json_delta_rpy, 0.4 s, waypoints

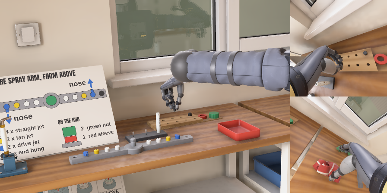R 559 -155 1052, 0 0 -100, 100 0 0, 96, tips 15 -12 123, 21 106 124, 4 106 125, -13 107 122, -28 104 102. L 698 396 883, 0 1 -100, -82 -57 0, 6, tips 15 -36 124, 24 -58 125, 6 -57 125, -10 -40 60, -21 -40 54. Base. Camera -806 761 1314, 96 -16 -24, -18 -98 -6

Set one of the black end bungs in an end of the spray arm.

{"right": {"position": {"x": -0.1, "y": 0.5, "z": 0.0}}, "left": {"position": {"x": -34.1, "y": 82.3, "z": 33.1}, "rotation": {"roll": -0.2, "pitch": 0.4, "yaw": 1.9}, "grip": 0.00, "thumb": {"thumb_x": 1.8, "thumb_y": -19.3, "thumb_z": -7.2}, "index": {"index_x": -2.0, "index_y": 9.9, "index_z": -3.8}, "middle": {"middle_x": -0.3, "middle_y": 8.9, "middle_z": -4.3}, "ring": {"ring_x": 0.0, "ring_y": -1.0, "ring_z": -2.4}, "little": {"little_x": -0.2, "little_y": -0.9, "little_z": -2.7}}, "base": {"forward": 0.1, "left": 0.0, "turn_left": 0.0}}
